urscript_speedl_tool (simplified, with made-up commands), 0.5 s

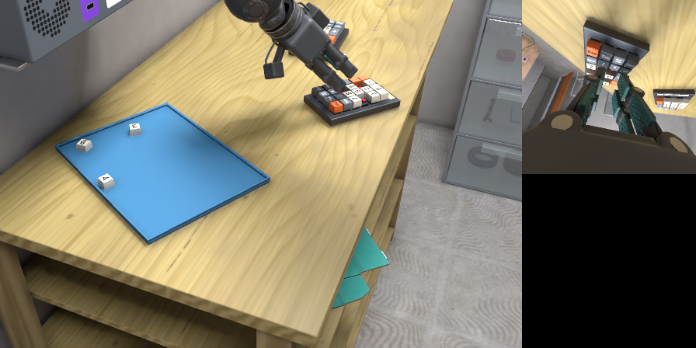R 132 467 898, 61 72 33, -48 0 88, 23. Camera 539, 1 61 79, 100 -1 0

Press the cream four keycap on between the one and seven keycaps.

speedl(in_tool([0.161, -0.012, -0.168, -0.69, 0.15, -0.78]), a=5)
rq_move(198)
